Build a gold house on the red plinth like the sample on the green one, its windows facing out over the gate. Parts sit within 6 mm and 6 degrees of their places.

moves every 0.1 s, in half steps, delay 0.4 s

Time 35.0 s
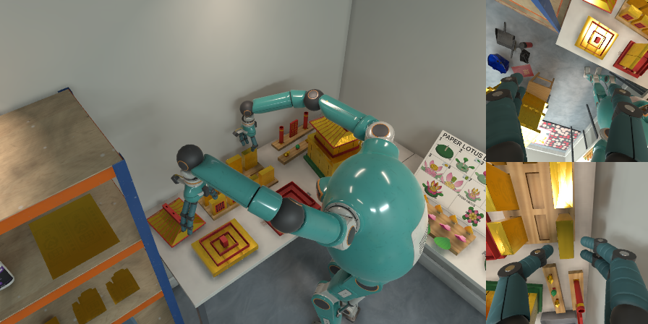C544 R491838619499600502443497582041t500470645i512529646m488528647e564763607 L453742446500600500554500584126t500575645i512426647m488426647e516712416

R499530498m500501500
R499524498497500499500t500504500i500497500m500496500
Ri500496500m500495500
R500504500t500505500i500496500
Rt500504500i500496500m500495500
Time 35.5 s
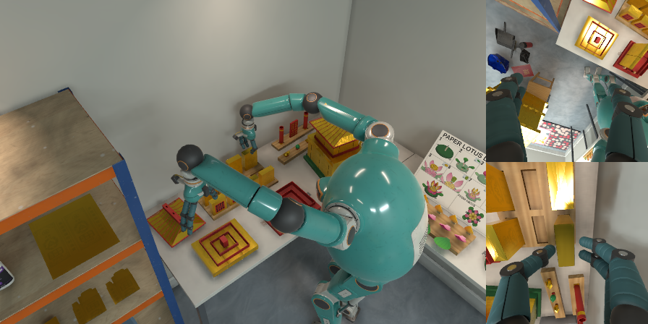C544 R490844619499600502443497582036t500473645i512527646m488526646e563767607 L453742446500600500554500584126t500575645i512426647m488426647e516712416

R500502500t500504500i500496500m500496500
Rt500499500i500496500m500501500
R500498500t500503499i500499500m500498499
R500482500t500506498i500497499m500496499
R500460500t500510497i500496498m500493498e505468504
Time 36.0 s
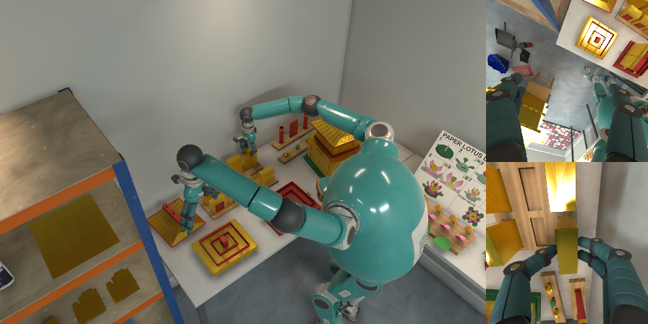C544 R490848619499600501443499582027t500478646i512522646m488521647e562769606 L453742446500600500554500584126t500575645i512426647m488426647e516712416

R500434500i500495498
R502416499i500494498m500493498
R501404497
R503404493
R509420480
R516442465e520454507
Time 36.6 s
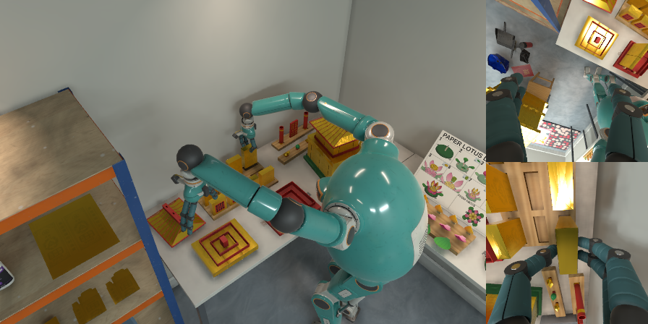C544 R490839619499600501443498582025t500479645i512522646m488521646e563763607 L453742447500600500554500584126t500575645i512426647m488426647e515712416

R525470443e527458510
R532492425e529468513
R535510414e526478512
R539518409497500499500e520482509
R538518407
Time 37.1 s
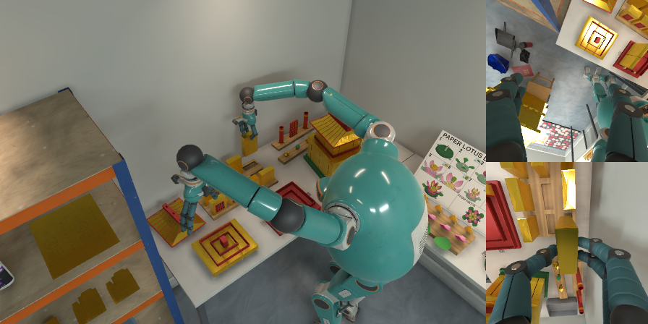C544 R492817615499600501443498582025t500479645i512521646m488521646e567750608 L453742446500600500554500584126t500575645i512426647m488426647e515712416

R537516406
R540518406
R538518407499498498500
R536522409
R534530417e481496483
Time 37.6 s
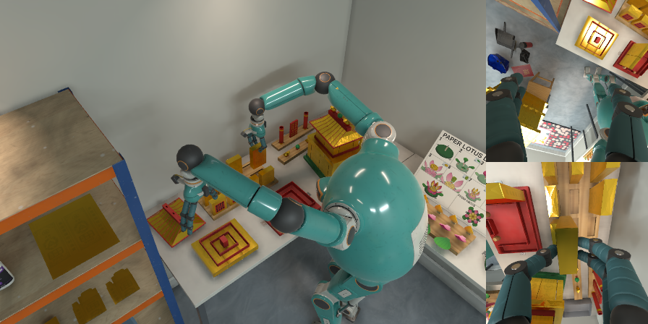C544 R502818591498600501443498582025t500479645i512521646m488521646e574743611 L453742447500600500554500584126t500575645i512426647m488426647e516712416

R528546437e479504485
R518558456
R510556478
R502544492
R499522498
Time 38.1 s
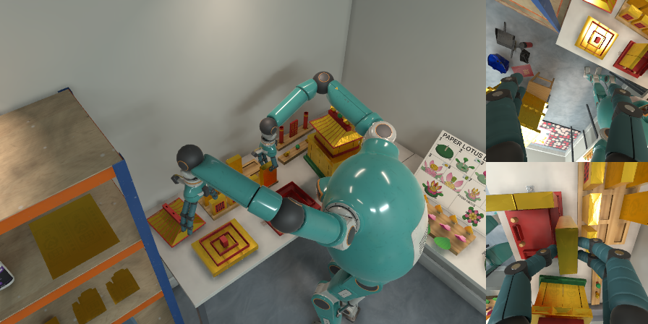C544 R512824566499600501442498581025t500479645i512521646m488521646e571742608 L453742446500600500554500584126t500575645i512426647m488426647e515712416

hold
R501500502
hold
hold
hold
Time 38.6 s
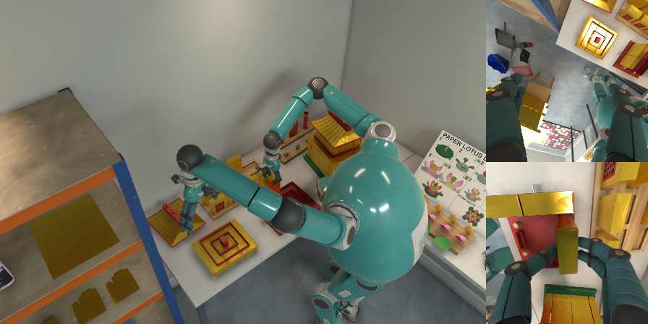C544 R515836560499600500442499581025t500479645i512521646m488521646e567747606 L453742447500600500554500584126t500575645i512426647m488426647e516712416

R494504494503498501500
R488508488504498502500
R492514491503498501500
R498520497
R497526499
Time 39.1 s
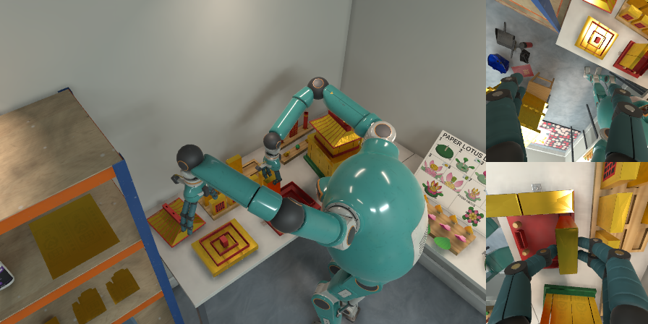C544 R515836560499600500442499581025t500479645i512521646m488521646e567747606 L453742446500600500554500584126t500575645i512426647m488426647e516712416

R497526499
R497522499501500502500
R497516499
R499510498
hold
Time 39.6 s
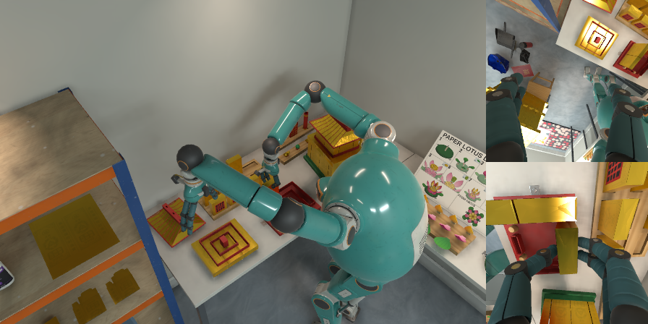C544 R513841558498600502441498580025t500479645i512521646m488521646e564750604 L453742446500600500554500584126t500575645i512426647m488426647e516712416

hold
Rt500506498i500496499m500495499
Rt500502500i500499500m500498500
Rt500499500i500501500m500501500
Rt500498500i500502500m500502500
Rt500497500i500503500m500503500
Rt500496500i500504500m500504500
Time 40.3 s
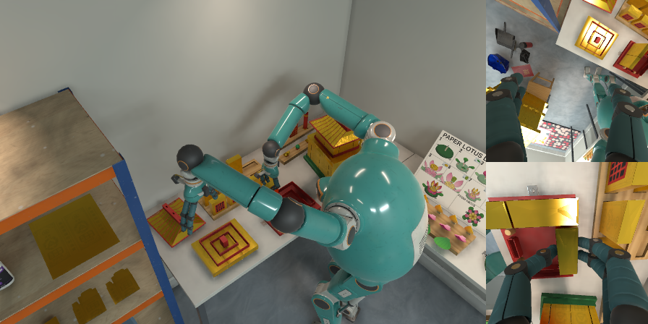C544 R513844558498600502441497580026t500479645i512522646m488521647e562752604 L453742446500600500554500584126t500575645i512426647m488426647e516712416

Rt500496500i500503500
Rt500497500
Rt500498500
Rm500501500
R500496500t500499500
R500480500
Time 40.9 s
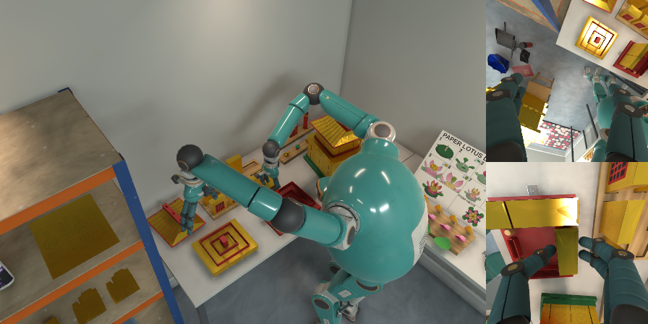C544 R513844558498600502441497580035t500474645i512526646m488526647e562752604 L453742446500600500554500584126t500575645i512426647m488426647e516712416

R500460500
R501448506e514466503
R505448513e520464507
R514468536
R522486561503500501500t500504500i500497500m500496500
R533504583504500502500t500505500i500496500m500495500
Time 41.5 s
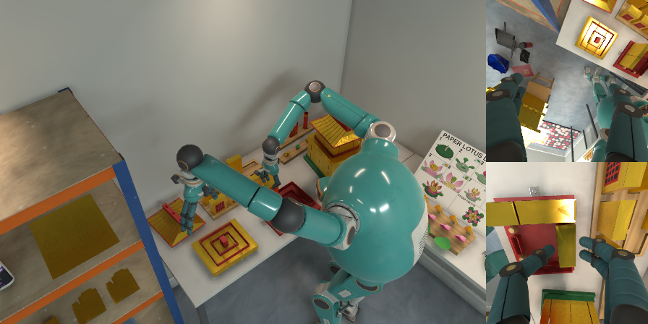C544 R513838558497600502441497580037t500472645i512526646m488527647e564750604 L453742446500600500554500584126t500575645i512426647m488426647e516712416

R536506595505500504500i500496500m500495500
R538506599504500502500t500504500i500496500m500496500e570496542
R538504599504500502500i500499500m500498499e571496537
R536506600505498504500t500506498i500496499m500495498e572504534
R537506601507498503500t500501500i500499500m500499500e571504530
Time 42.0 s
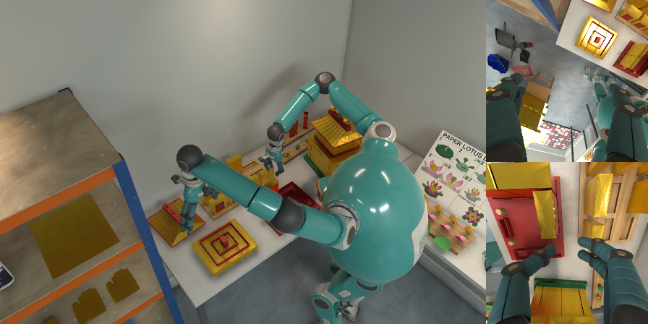C544 R519833574496600505441494580031t500476645i512524646m488523647e574744612 L453742446500600500554500584126t500575645i512426647m488426647e516712416

R539508600505500501500t500503499i500497500m500497500e568506525
R539506600504500502500t500499501i500501501m500501501e568506520
R536504600505500504500t500498501i500500501e565502515
R537508601505500504500t500498501
R536506600505500504500
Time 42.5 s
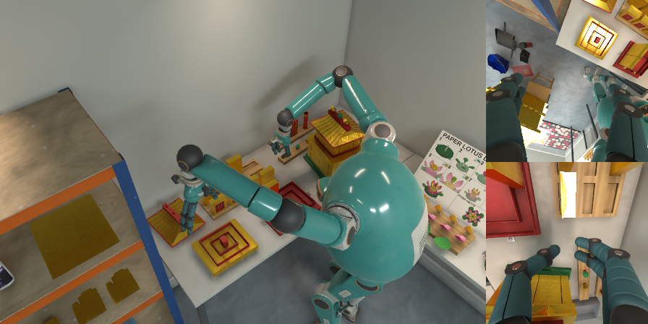C544 R529834602493599509440488579022t500481645i512520646m488519646e594745622 L453742446500600500554500584126t500575645i512426647m488426647e515712416

R536506600507500503500
R536506600507500503500
R537506601505500504500
R536504600505498504500e533504501
R537506601507498503500
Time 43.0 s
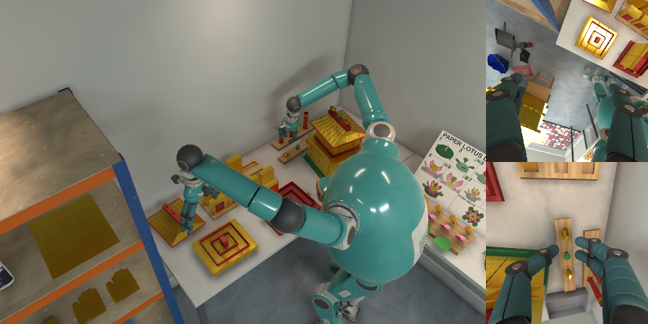C544 R539836630489599513441483579023t500479646i512520647m488519646e612747626 L453742446500600500554500584126t500575645i512426647m488426647e516712416

R534504596507500503500
R533504587
R525502569504500502500
R516502546504500502500
R509502523
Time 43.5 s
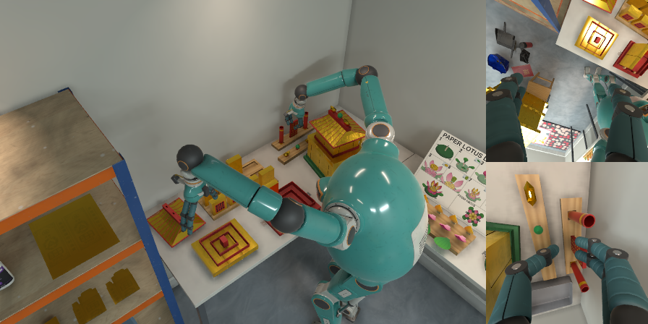C544 R549838658486597518441477577023t500479646i512520647m488519646e622750627 L453742446500600500554500584126t500575645i512426647m488426647e516712416

hold
R500500500
hold
R498502501
R493512504
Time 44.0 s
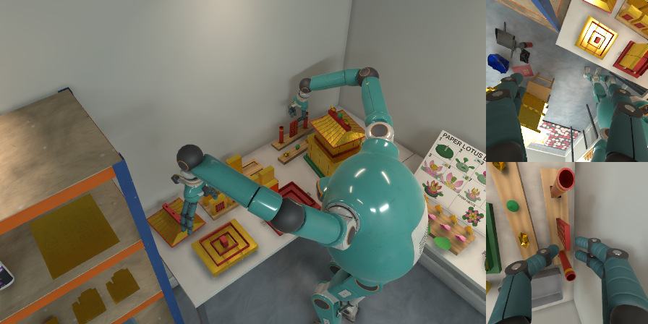C544 R554838672485597520441475577023t500479646i512520647m488519646e624752628 L453742446500600500554500584126t500575645i512426647m488426647e516712416

R486524508501498502500t500501500i500499500
R489534509t500504499i500496499m500497500e479512503
R493540504t500501500i500499500m500501500e480512502
R497536502i500499500m500499500
R498528501t500503500i500496500m500496500
R501516502t500505500i500495500
R500508500i500495500m500495500
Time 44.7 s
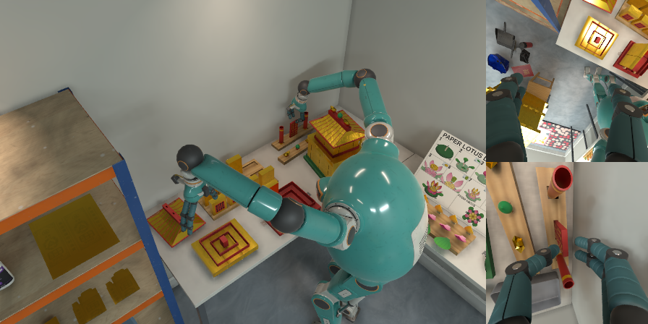C544 R552843673484597520441474576022t500480645i512519647m488519646e621755628 L453742447500600500554500584126t500575645i512426647m488426647e516712416

Rt500504500i500495500m500495500
Rt500504500i500495500m500495500
Rt500504500i500495500m500495500
R500496500t500501500i500499500m500499500
R502480499t500504498i500497498m500497498
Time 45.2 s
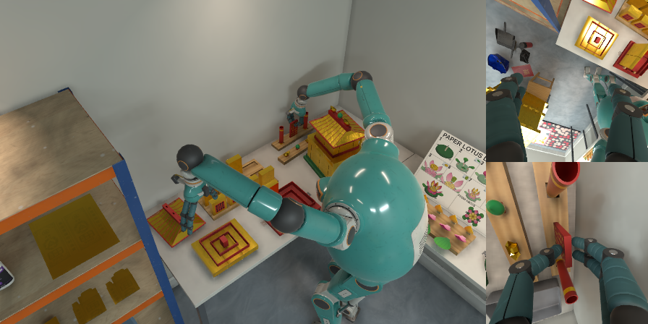C544 R552850674484597520441474576012t500485645i512514647m488515646e618757629 L453742446500600500554500584126t500575645i512426647m488426647e516712416

R502458499t500507496i500495497m500495497
R500432496t500509496i500493497m500494497
R499412487
R499404475499500498500e524458490
R496404463497500499500
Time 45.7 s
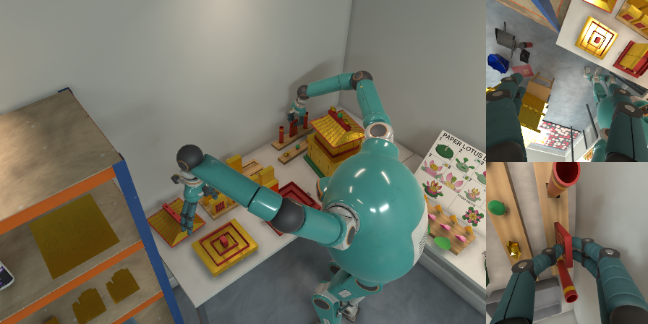C544 R552848673484597520441474576008t500487646i512512647m488512647e619757629 L453742447500600500554500584126t500575645i512426647m488426647e515712416

R495414445496500498500
R496428430496500498500
R493446414496500498500
R493468402495502496500
R491486396495502496500
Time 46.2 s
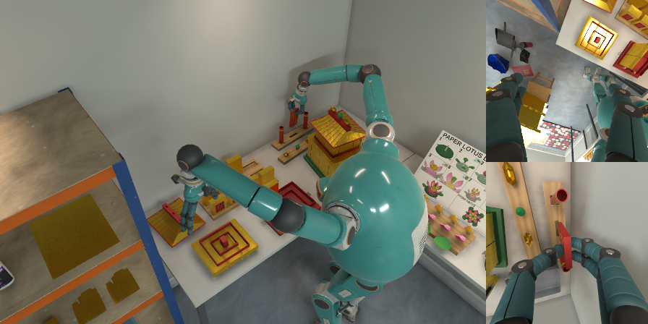C544 R551824668484597520441474576006t500488645i512510646m488511646e626747626 L453742446500600500554500584126t500575645i512426647m488426647e516712416

R492500397493500497500
R491512396493500497500e489488497
R491520398495500496500
R490522397495500496500
R491522396
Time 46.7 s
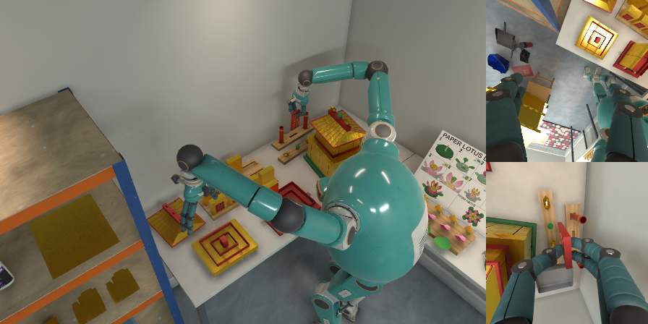C544 R550812644487597518441478578006t500488645i512510646m488511646e631742624 L453742446500600500554500584126t500575645i512426647m488426647e516712416

R493522399495502499500
R492522397493502497500e450490497
R491524398495502496500e434488495
R491524398496500498500e427492490
R492524397496500498500
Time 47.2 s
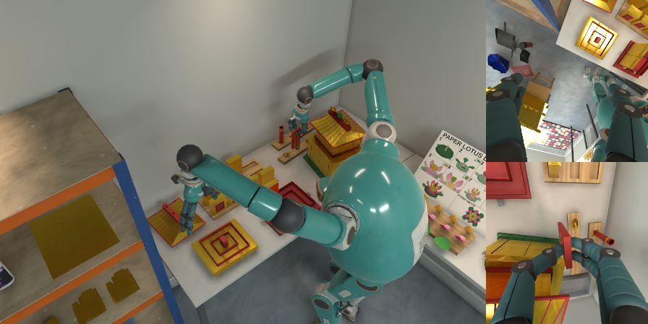C544 R548816615489598514440482578006t500488645i512510646m488511646e625740624 L453742446500600500554500584126t500575645i512426647m488426647e515712416

R491520398496502498500
R491522398495502496500
R492524400
R492524400496500498500e409500464
R491522398495500499500e407502453
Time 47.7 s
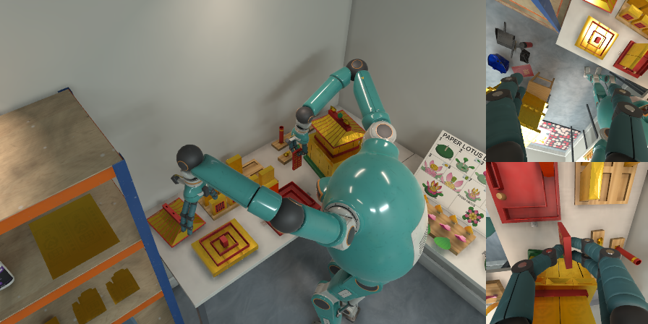C544 R546823586492599510441487579006t500488645i512510646m488511646e607738623 L453742446500600500554500584126t500575645i512426647m488426647e515712416

R492522397495502499500e408508448
R492524400496502498500e409516440
R492524412496500498500e422520444
R494526427496500498500e438522451
R495532456e459522466
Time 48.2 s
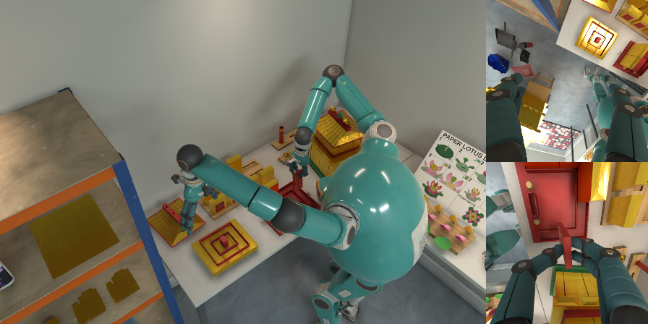C544 R543829558494600506441492580006t500488645i512510646m488511646e580739613 L453742446499600500554500584126t500575645i512426647m488426647e516712416

R498532480
R499522494
R500508500
hold
hold
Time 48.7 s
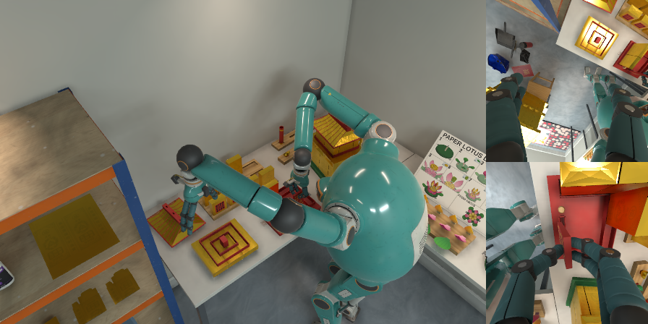C544 R542836536497600503442496581006t500488645i512510646m488511646e561744599 L453742446500600500554500584126t500575645i512426647m488426647e516712416

R500500500502500503500
R499502498506500506500
R501502497509502507500
R501502497511502507500
R502502499510500506500
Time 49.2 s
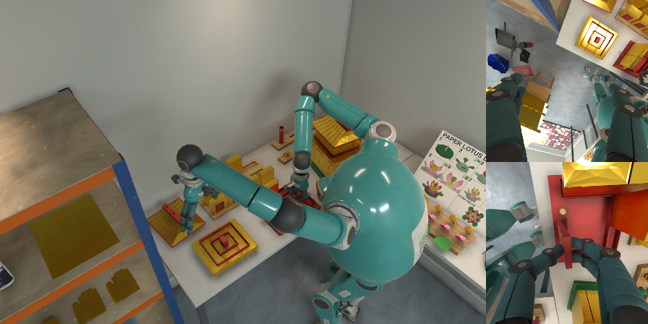C544 R542839535497600503442496581006t500488645i512510646m488511646e559746598 L453742446500600500554500584126t500575645i512426647m488426647e516712416

R502502499508500505500
hold
R500500500501500502500
hold
hold
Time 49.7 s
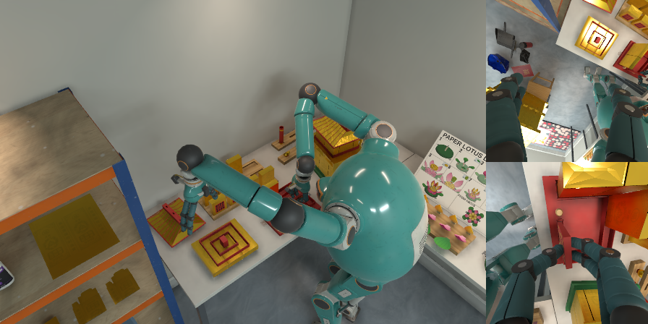C544 R542840535491599510443486581006t500488645i512510646m488511646e556745594 L453742446500600500554500584126t500575645i512426647m488426647e516712416

hold
R499502498
R499510498
R500518500
R500522500
R498522501m500496499
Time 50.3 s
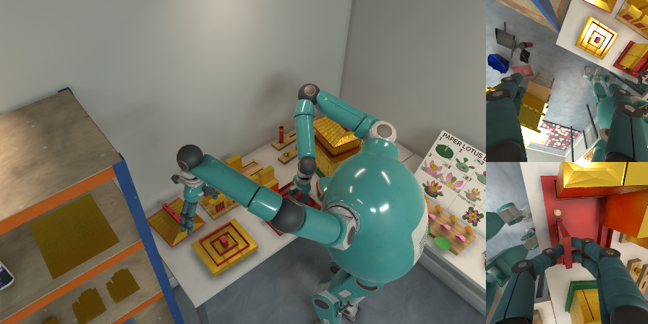C544 R542840535489599512443484581006t500488645i512510646m488511646e555745592 L453742446500600500554500584126t500575645i512426647m488426647e516712416

R500520500
R500516500
hold
R500502500
hold
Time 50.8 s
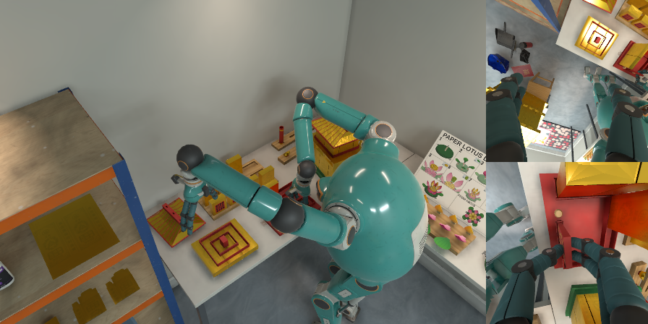C544 R542845534490599512443484581006t500488645i512510646m488511646e554748592 L453742446500600500554500584126t500575645i512426647m488426647e516712416

hold
Rt500504498i500497499m500497499
Rt500499500i500499500m500499500
Rt500498500i500502500m500502500
Rt500498500i500503500m500503500
Rt500497500i500504500m500505500
Rt500495500i500506500m500505500
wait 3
